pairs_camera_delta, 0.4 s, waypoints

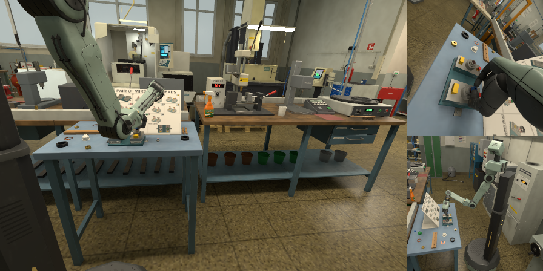R -380 -39 1092, -4 90 43, -98 -11 14, 2, tips 22 40 129, 24 69 131, 8 54 78, -13 51 69. Base. Camera 1320, 5 -93 -37

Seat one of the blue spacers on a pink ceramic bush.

position x=+0 y=-1 z=+0 rotation rx=+2.5 ry=+0.3 rz=-0.4 grip=-2 thumb thumb_x=+1 thumb_y=+4 thumb_z=-2 index index_x=+0 index_y=-4 index_z=-2 middle middle_x=+0 middle_y=+0 middle_z=+0 ring ring_x=+0 ring_y=+0 ring_z=+0
